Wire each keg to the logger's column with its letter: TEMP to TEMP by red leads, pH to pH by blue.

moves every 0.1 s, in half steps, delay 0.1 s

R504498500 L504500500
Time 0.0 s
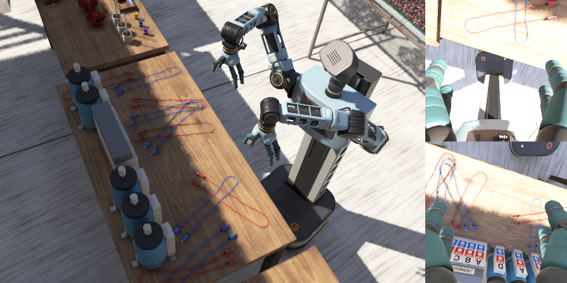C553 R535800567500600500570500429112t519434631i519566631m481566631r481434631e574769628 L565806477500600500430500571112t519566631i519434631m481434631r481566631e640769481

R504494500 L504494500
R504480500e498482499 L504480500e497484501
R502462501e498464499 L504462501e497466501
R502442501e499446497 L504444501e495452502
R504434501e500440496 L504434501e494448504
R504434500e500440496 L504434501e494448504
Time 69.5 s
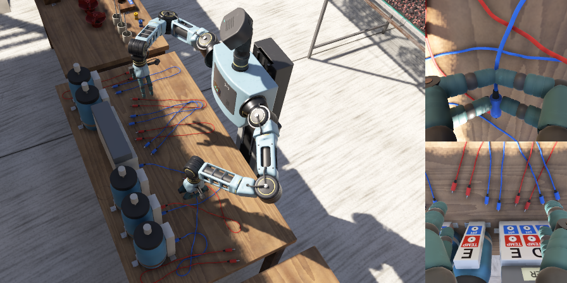C553 R440843590500600500545500411112t519434631i519566631m481566631r481434631e465807660 L500889478499600501421500439000t519504607i519494607m481489607r481511607e565823444

L410502613501386503500e377562547
L408502612501388503500
L410504613501392503500
L410506613500398504500
L410508611500404504500
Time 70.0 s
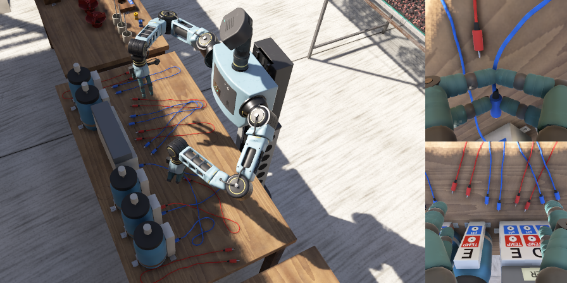C553 R439843591500600500545500411112t519434631i519566631m481566631r481434631e465807660 L481890501498600500486500401000t519504607i519494607m481489607r481511607e541835456

L408510611499412504500
L409512609499420502500
L407514604501438503500
L406518595501460503500
L410522573
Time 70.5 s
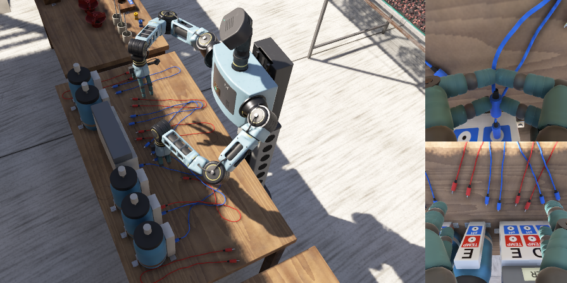C553 R439843591500600500545500411112t519434631i519566631m481566631r481434631e465807660 L462892523498600498541499409000t519504607i519494607m481489607r481511607e521840478

L419524544
L441518520500496504500
L466512504
hold
hold
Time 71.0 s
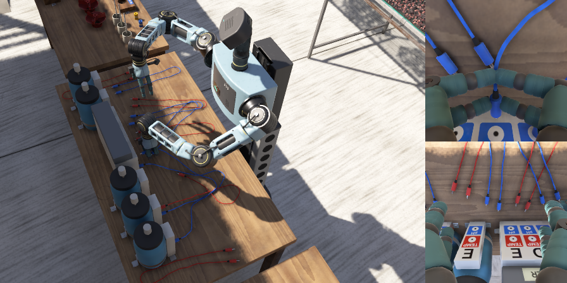C553 R439843591500600500545500411112t519434631i519566631m481566631r481434631e465807660 L449896531498600498547499412000t519504607i519494607m481489607r481511607e514838489

hold
hold
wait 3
L503498497
hold
hold
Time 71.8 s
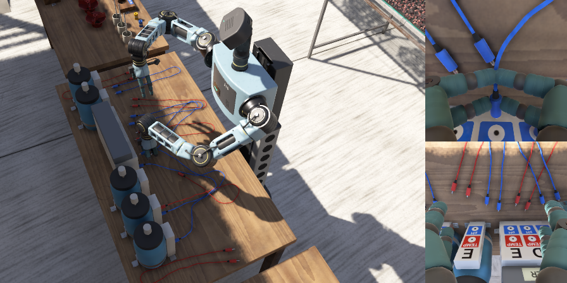C553 R439843591501600500545500411112t519434631i519566631m481566631r481434631e465807660 L449896531497600498547500411000t519504607i519494607m481489607r481511607e514838489

hold
L486498491500502500500
L471496480499504502500
L464496478
L467498479499504502500
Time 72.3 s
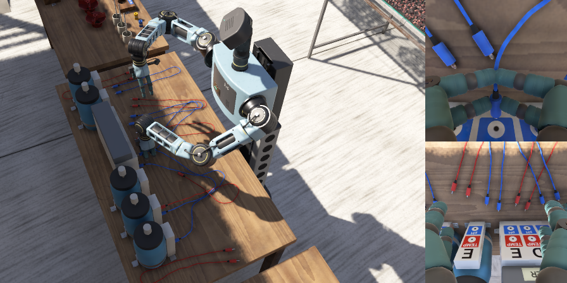C553 R439843591500600500545500411112t519434631i519566631m481566631r481434631e465807660 L445896528496600498545500411000t519504607i519494607m481489607r481511607e513836490

L474498484499502502500
L480498486
L482498487
L481498488
L474500484
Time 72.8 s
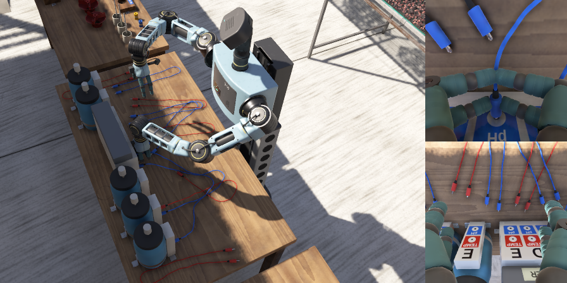C553 R440843591500600500545500411112t519434631i519566631m481566631r481434631e465807660 L441896526496600498544500410000t519504607i519494607m481489607r481511607e511834492

L472500483
L475500482
hold
L494502493
L503502499
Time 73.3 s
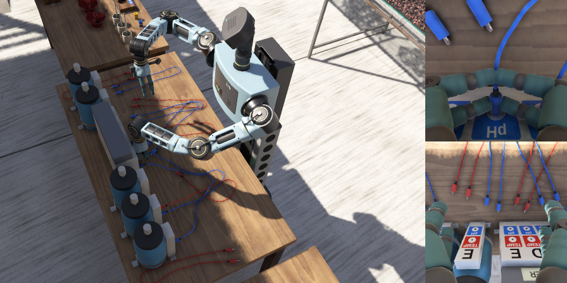C553 R441843591500600500545500411112t519434631i519566631m481566631r481434631e465807660 L439895525495600497544500410000t519504607i519494607m481489607r481511607e510833494

L506502500
L504502500
hold
hold
hold
